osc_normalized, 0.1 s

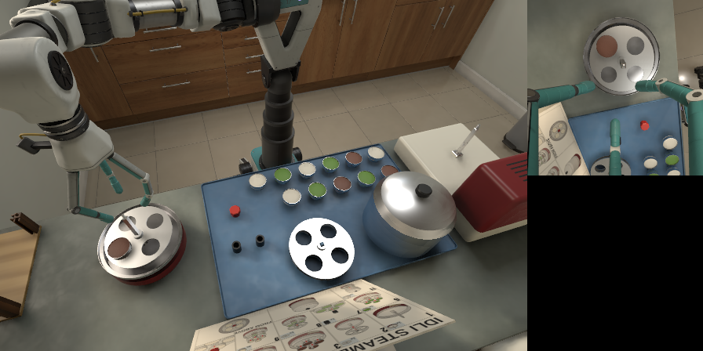R 528 -583 250, 0 -1 -100, -66 75 -1, 65, tips 0 -39 199, 33 19 199, -34 19 200. Base. Camera 922 -424 734, -58 22 -79, 36 93 -1

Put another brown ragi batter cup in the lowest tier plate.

[0.004, 0.147, -0.011, -0.005, 0.002, 0.043, 0.26, 0.000, 0.000, 0.000, 0.000, 0.000, 0.000, 0.000, 0.000, 0.000, 0.000, 0.000, 0.000]
